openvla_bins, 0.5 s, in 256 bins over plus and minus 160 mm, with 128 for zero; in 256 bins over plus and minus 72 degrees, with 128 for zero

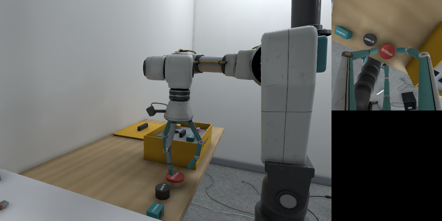R 34 169 617, -3 98 19, 42 -16 89, 66, tips 0 -39 200, 34 20 200, -34 20 199. Base. Camera 343, 2 -98 -19

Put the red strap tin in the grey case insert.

126 151 133 128 129 128 97 128 128 128 128 128 128 128 128 128 128 128 128
